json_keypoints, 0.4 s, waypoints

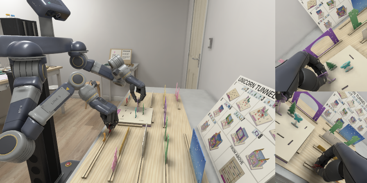R 402 -187 841, 6 0 -100, 100 -1 6, 0, tips 15 40 124, 24 52 126, 7 53 125, -10 41 60, -21 40 54. L 497 27 890, 6 -3 -100, -100 5 -6, 1, tips 15 -38 124, 24 -55 125, 6 -54 125, -10 -43 56, -22 -42 51. Base. Camera 605 -808 1197, -13 95 -29, 99 14 1
{"right": {"points": [394.5, -187.1, 961.0, 392.1, -186.5, 840.6, 412.0, -186.6, 841.9], "thumb": [15.0, 40.2, 123.9], "index": [24.0, 52.3, 125.7], "middle": [7.0, 52.5, 125.1], "ring": [-9.7, 40.6, 59.6], "little": [-21.4, 40.4, 54.2]}, "left": {"points": [490.1, 30.0, 1009.6, 486.5, 27.4, 889.3, 507.4, 26.4, 890.5], "thumb": [15.0, -38.3, 123.8], "index": [23.5, -54.6, 124.8], "middle": [6.3, -53.8, 125.1], "ring": [-9.9, -43.1, 56.1], "little": [-21.7, -41.7, 50.9]}, "base": [0.0, 0.0, 0.000]}

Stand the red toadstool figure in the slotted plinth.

{"right": {"points": [394.6, -187.5, 961.0, 391.9, -186.4, 840.6, 411.9, -186.5, 841.8], "thumb": [16.6, 53.3, 119.1], "index": [22.3, 45.9, 122.5], "middle": [6.1, 45.9, 122.0], "ring": [-10.1, 41.6, 57.4], "little": [-21.5, 41.7, 51.6]}, "left": {"points": [490.1, 30.1, 1010.3, 481.1, 27.7, 889.6, 512.8, 26.3, 891.5], "thumb": [15.0, -34.3, 123.8], "index": [23.5, -60.4, 124.7], "middle": [6.4, -60.7, 125.0], "ring": [-9.9, -42.1, 59.1], "little": [-21.7, -40.7, 53.9]}}
